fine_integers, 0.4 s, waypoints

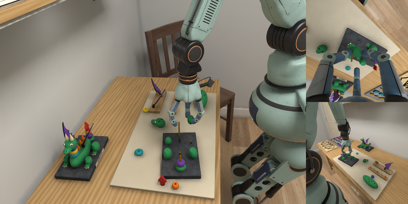R 312 211 145, 0 1 -100, -12 99 1, 46, tips 0 -22 147, 18 11 147, -44 25 146. Base. Camera 243 934 684, 22 -81 -54, -98 -20 -8
31235,21137,14484,-1837,31316,163,4607,0,-2155,14725,1826,1086,14664,-4369,2492,14641,0,0,0

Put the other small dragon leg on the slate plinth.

30835,22075,8084,-3268,31197,363,3219,0,-1551,14504,1330,235,14326,-4294,2442,14635,27,-25,-5
